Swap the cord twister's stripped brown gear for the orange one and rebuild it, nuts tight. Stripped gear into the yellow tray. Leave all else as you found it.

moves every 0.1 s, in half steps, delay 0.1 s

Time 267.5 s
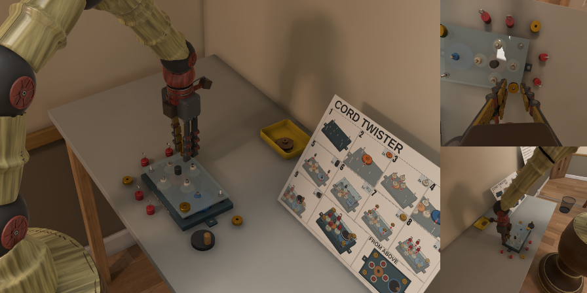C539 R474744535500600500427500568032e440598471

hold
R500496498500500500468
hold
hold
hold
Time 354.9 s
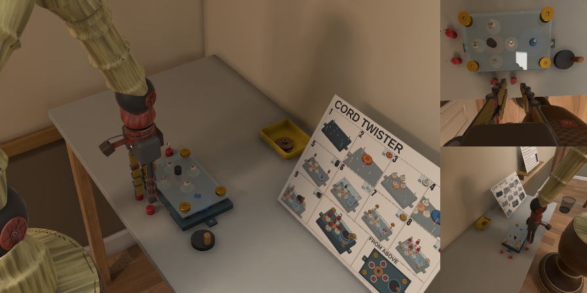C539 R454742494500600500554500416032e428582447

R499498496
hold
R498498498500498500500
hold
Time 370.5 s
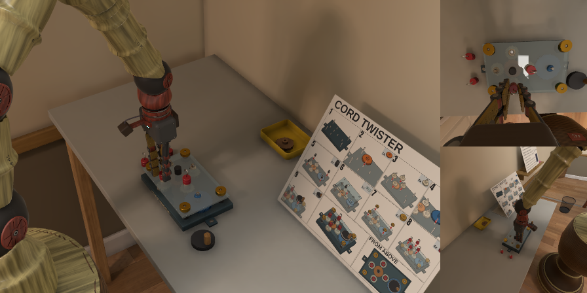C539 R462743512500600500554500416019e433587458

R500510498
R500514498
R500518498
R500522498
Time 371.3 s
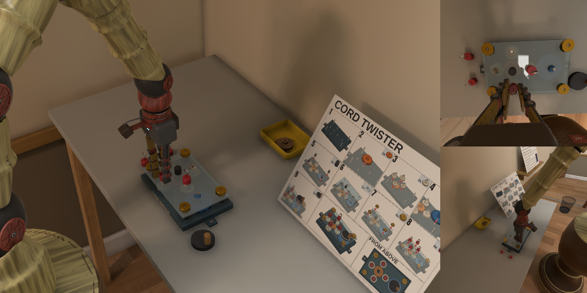C539 R462744512500600500554500416019e434589459

R499494496500500500513
R499492496
hold
hold
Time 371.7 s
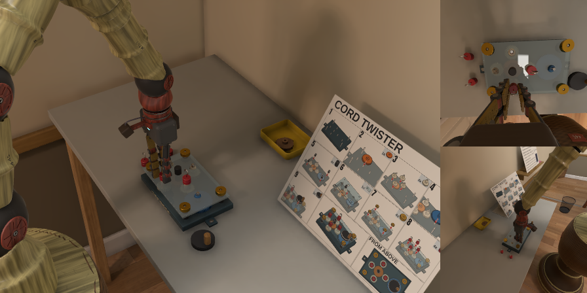C539 R462744512500600499554500416019e434588459

R497494496
hold
hold
hold
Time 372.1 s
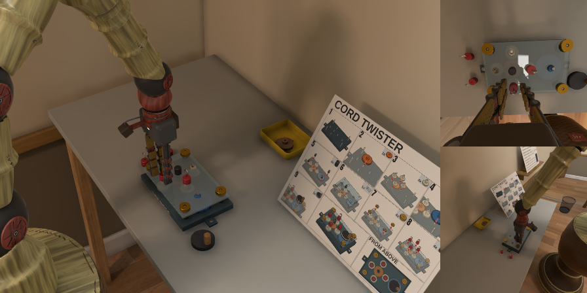C539 R462743512500600500554500416032e433588458

R500486498
R499472496
R499454496
R498442498
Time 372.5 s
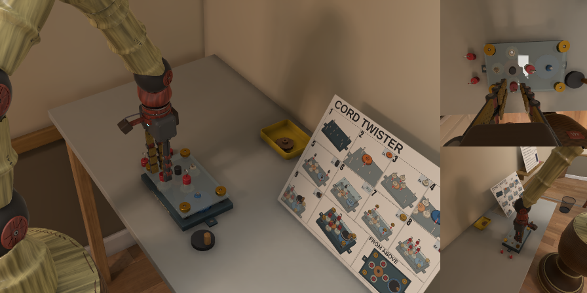C539 R462740512500600500554500416032e433586457

R499444510
R499460524
R501480552
R500498575
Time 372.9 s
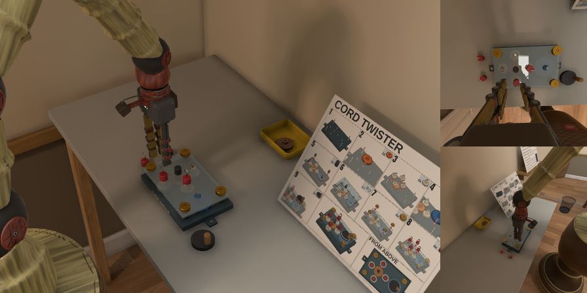C539 R462730516500600500554500416032e430582453

R501508593
R500512601
R500514597
R500516585
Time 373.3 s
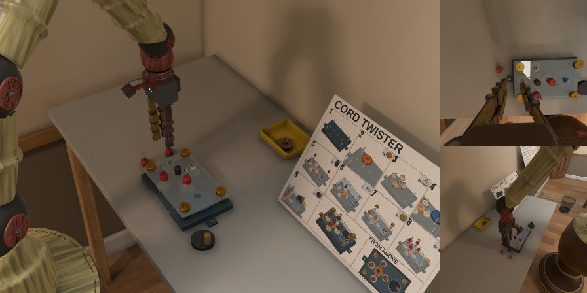C539 R462733537500600499554499416032e431589465

R500518559
R501520534
R500524512
R500524502
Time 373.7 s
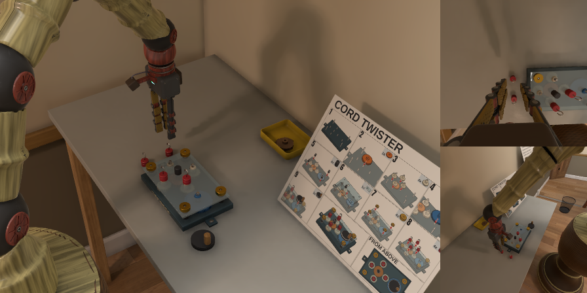C539 R463738549500600499554499416032e433597475

R499522496
R499516496
hold
R500500498
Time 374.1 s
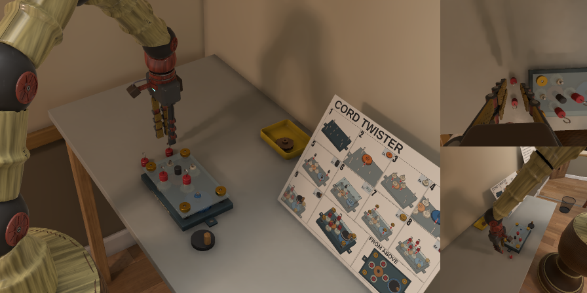C539 R463743549500600499554499416032e434600477

hold
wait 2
R500502498
R500512498
R497524496
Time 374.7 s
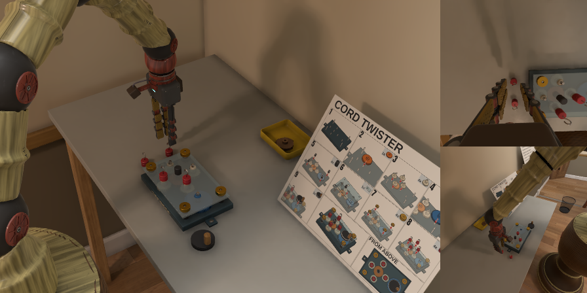C539 R463743549500600500554500416032e434601478

R497532496
R500536498
R500534498
R499526496
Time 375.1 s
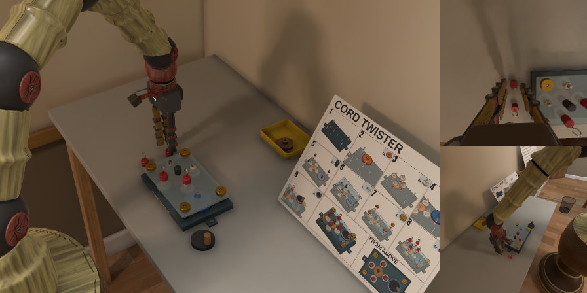C539 R463750549500600500554500416032e435605481

R499516496
hold
hold
hold
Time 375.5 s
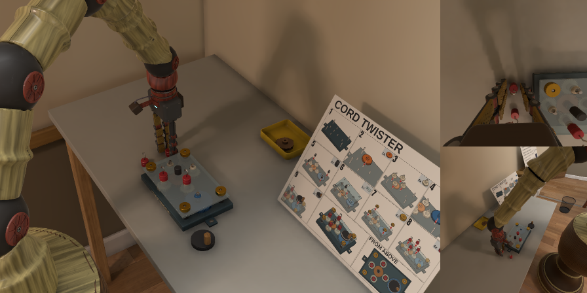C539 R463755549500600500554500416032e436607482

R500496498502500500468
hold
R500496498500500500500
hold
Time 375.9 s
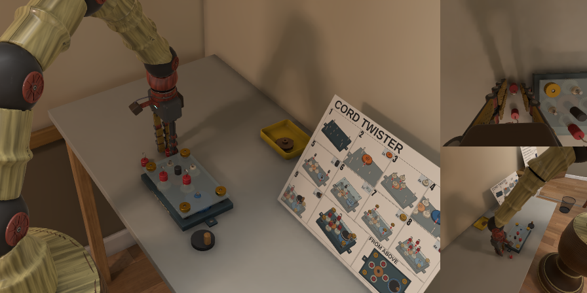C539 R463755549500600500554500416032e436607482

hold
hold
R497496496
hold
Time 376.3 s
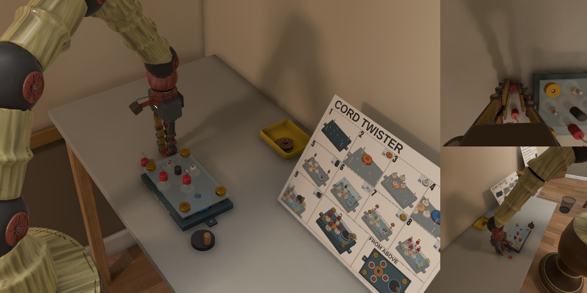C539 R463755549500600500554500416020e436607482

hold
hold
R500486498
R500474498
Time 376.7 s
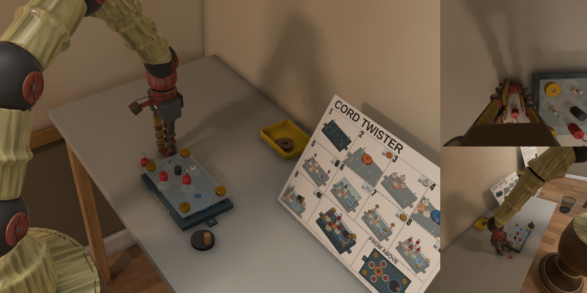C539 R463755549500600500554500416019e436607482

R500454498
R501440494
R506438487
R512446474
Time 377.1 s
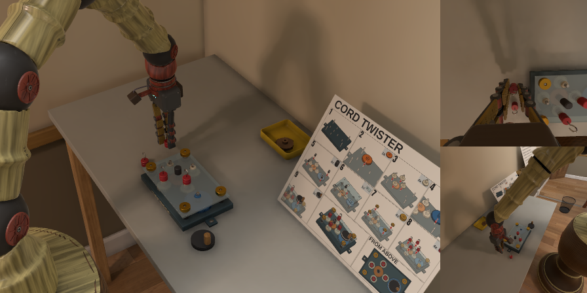C539 R463745548501600501554500416019e434602479

R530454453
R545458435
R553464420
R551468418
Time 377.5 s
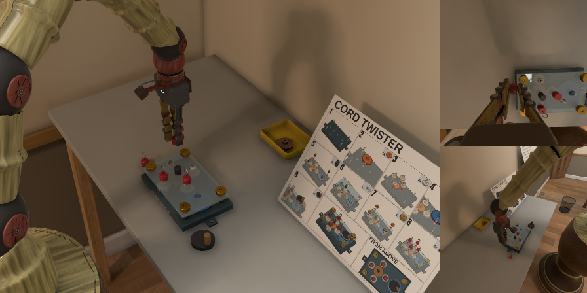C539 R470736538500600501554501416019e436594470

R543478429
R535486447
R522502469
R510514484
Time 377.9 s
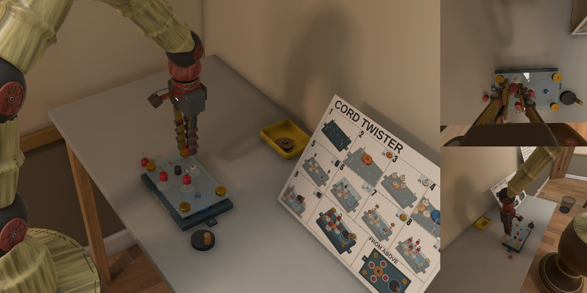C539 R479733525500600501554501416019e439589461

R501520494
R500516498
R499514496
R499512496
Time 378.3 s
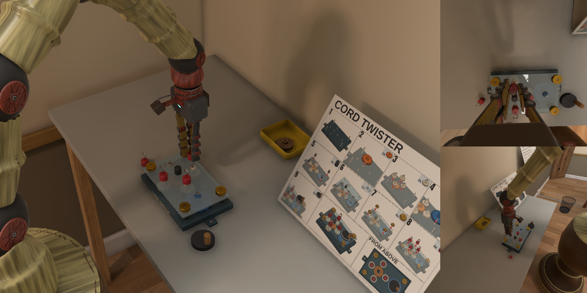C539 R480737524500600500554500416019e441591462

R499508496
R500504498
hold
hold
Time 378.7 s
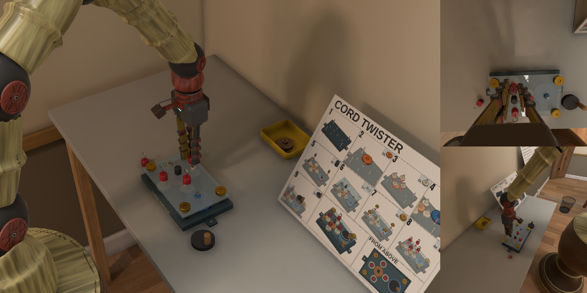C539 R480739524500600500554500416019e441592463

hold
R500500498
R502504498
R502506498
R500504498
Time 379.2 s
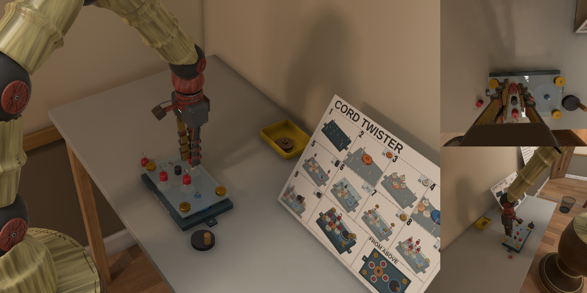C539 R480740524500600500554500416019e442593463

R498504498
R497506496
hold
hold
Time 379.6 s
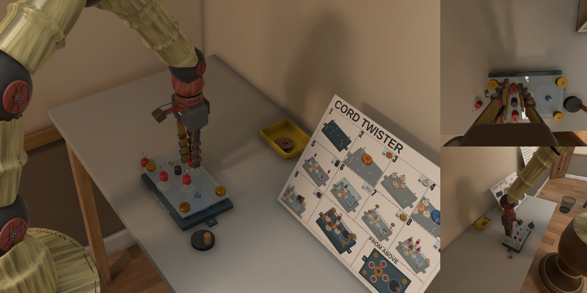C539 R480742524500600500554500416019e442594464

hold
R500502498
R500506498
R500510498
R500512498
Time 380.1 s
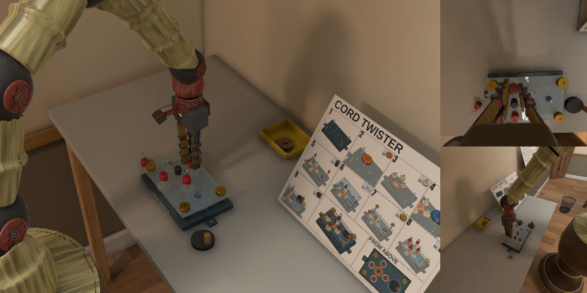C539 R480743524500600500554500416019e443594465

R500518498
R500522498
hold
hold
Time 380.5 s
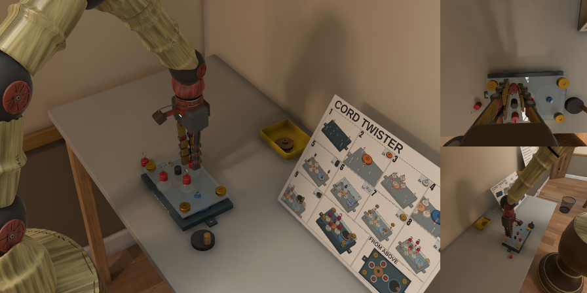C539 R480744524500600500554500416020e443595465

hold
hold
R500504498
R500494498502500500513
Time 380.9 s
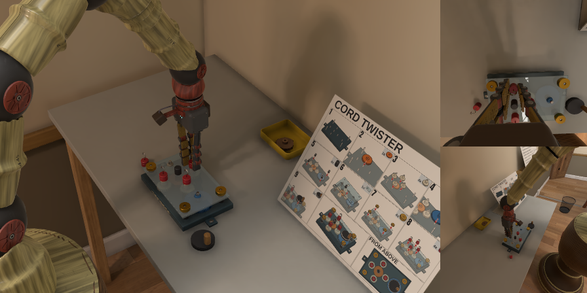C539 R480744524500600500554500416019e443596466

R499492496
hold
hold
hold
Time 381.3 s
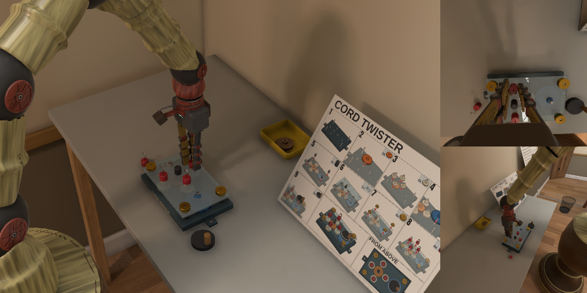C539 R480744524500600500554500416023e443595465

hold
hold
hold
R500486498
R500472498
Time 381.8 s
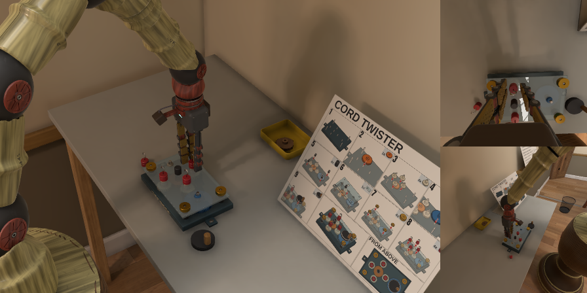C539 R480744524500600500554500416032e443594465

R500452498
R495440497
R488444502
R475460508498500500500
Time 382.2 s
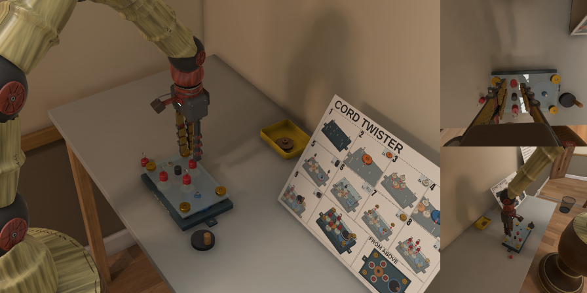C539 R480734524500600501554501416032e440590461

R452480521
R430496532
R412506537
R405512540
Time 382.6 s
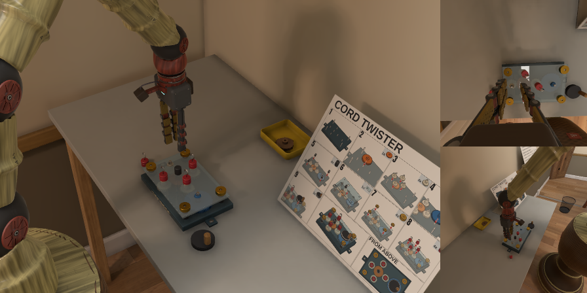C539 R468731529501600500554499416032e435588461

R408514537
R420516534
R443520522
R465524513
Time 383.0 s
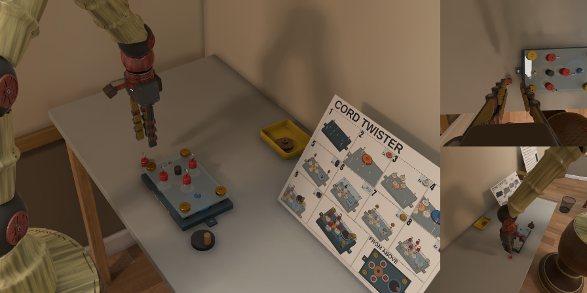C539 R450735538501600499554499416032e426589467

R486524504
R496524499
R499522496
R500516498
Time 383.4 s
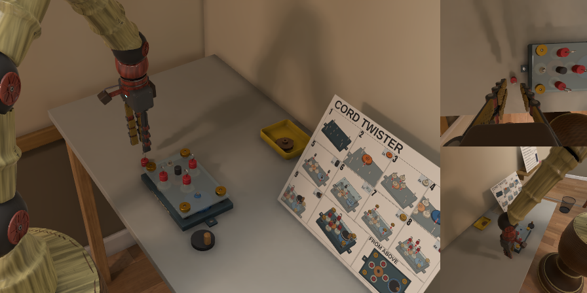C539 R447741539500600499554499416032e425593471

R500506498
hold
hold
R498504498
R498512498
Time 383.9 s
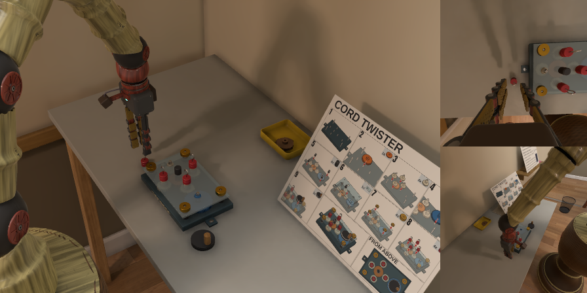C539 R447743539500600500554500416032e426594472

R500524498
R500532498
R499538496
R499536496
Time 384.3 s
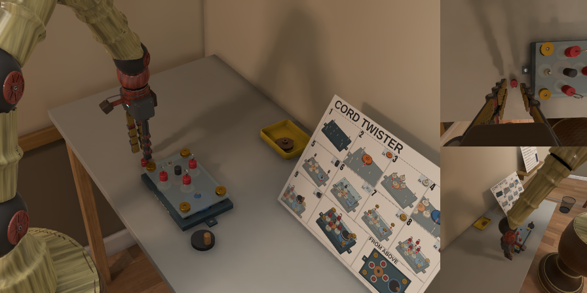C539 R447748539500600499554499416032e426597475

R499526496
R500514498502500500500
R500504498
hold
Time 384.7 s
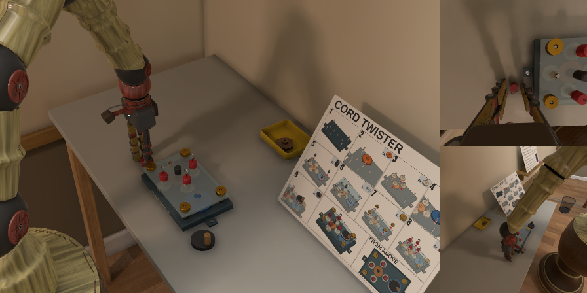C539 R447755539500600500554500416032e427601478

hold
R497496496500500500468
hold
hold
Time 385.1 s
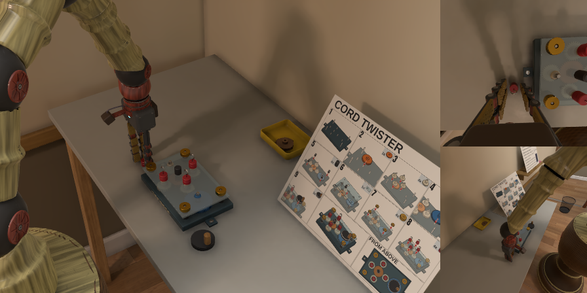C539 R447755539500600500554500416032e427601478

R500498498
hold
hold
hold
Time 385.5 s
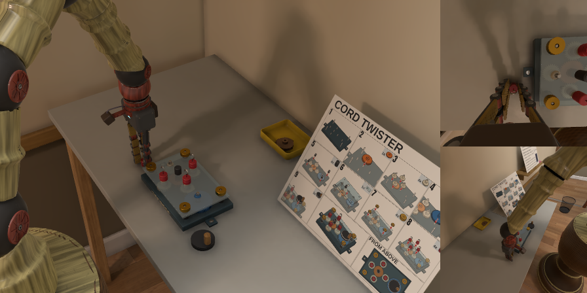C539 R447755539500600500554500416020e427601478

hold
hold
hold
R500486498
R499474496
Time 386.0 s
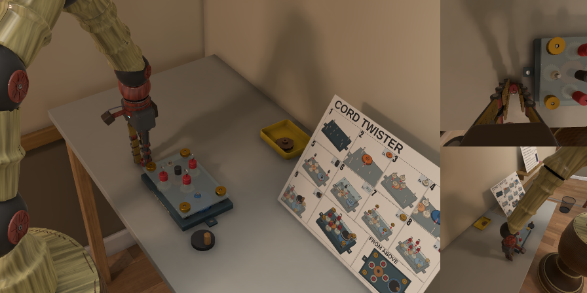C539 R447755539500600500554500416019e427601478

R501460496
R507452491
R524446483
R542446470
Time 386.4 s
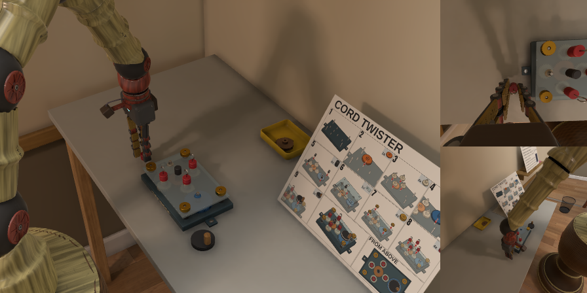C539 R448748538500600500554500416019e427597474

R557446460
R562450455
R555458462
R542470470
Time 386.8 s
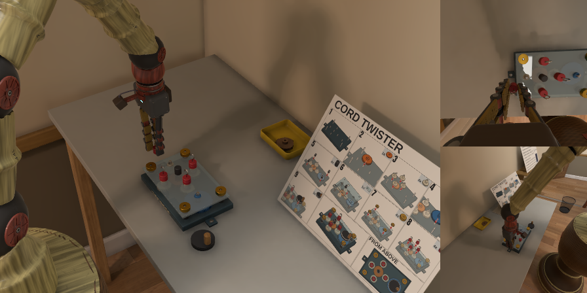C539 R459737531500600501554501416019e431590465

R526490482
R513506490
R503514495
R500514498
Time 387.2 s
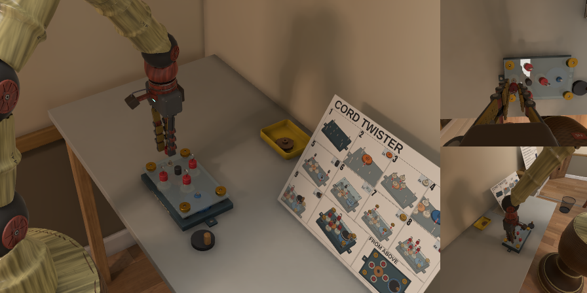C539 R465735527500600500554500416019e433589462

R500512498
R499510496
R499506496
R497504496
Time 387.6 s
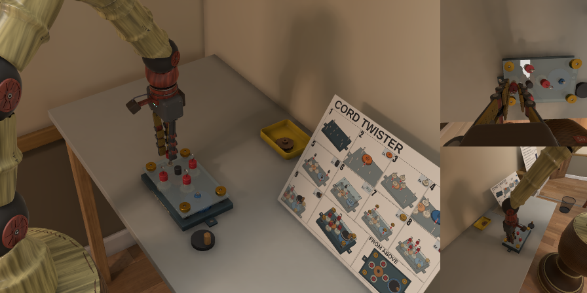C539 R465739527500600500554500416019e434590464

hold
hold
R500498498
hold
hold
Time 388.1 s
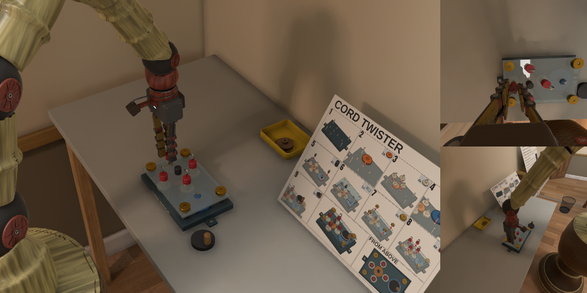C539 R465740527500600500554500416019e434591464

hold
R499498496
R499502496
R499504496
R500506498
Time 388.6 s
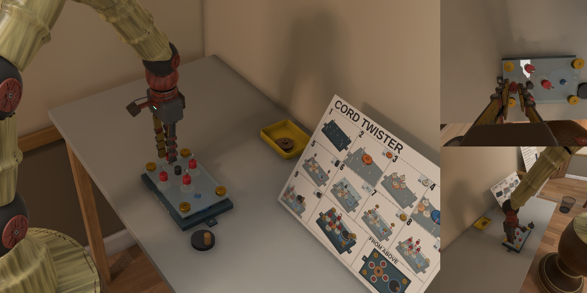C539 R465740527500600500554500416019e434591464

R500506498
R497506496
R497502496
hold
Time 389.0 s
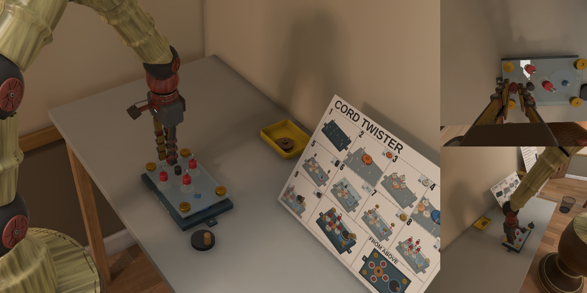C539 R465742527500600500554500416019e435592465

R500496498
hold
hold
R500502498
R500506498
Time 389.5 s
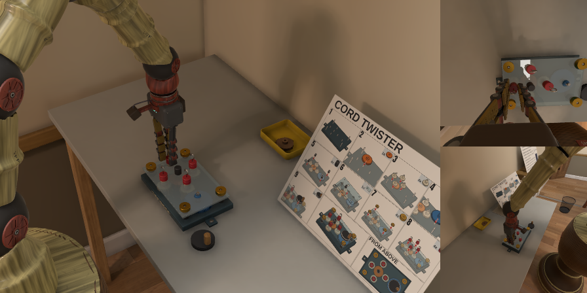C539 R465743527500600500554500416019e435592466

R499510496
R499512496
R499518496
R499522496
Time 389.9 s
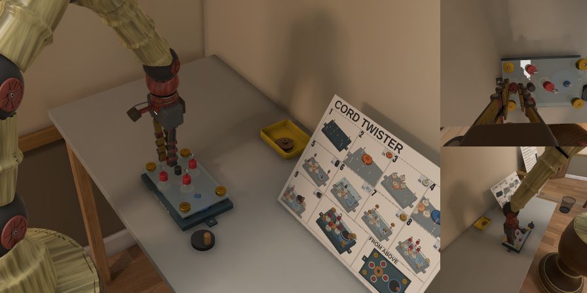C539 R465744527500600500554500416019e435593466

hold
hold
R500506498
R499494496500500500513
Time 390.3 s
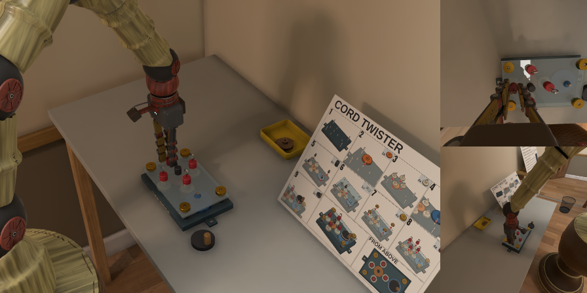C539 R465744527500600500554500416019e435594467

R499492496
Re501492506
R497492496
hold
